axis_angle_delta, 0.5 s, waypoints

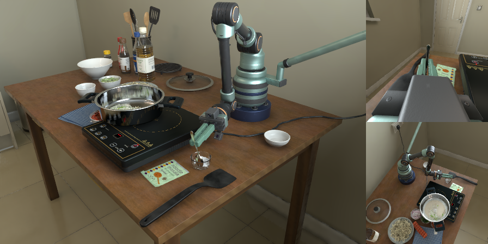R 426 147 97, 94 32 -12, 31 -95 -8, 7. Camera 948 721 556, -57 -69 -45, -76 65 -3

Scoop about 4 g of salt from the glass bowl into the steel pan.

position: 0.8 -1.2 -0.6; rotation: 0.90 0.37 -0.23 17.4; gripper: 0.0
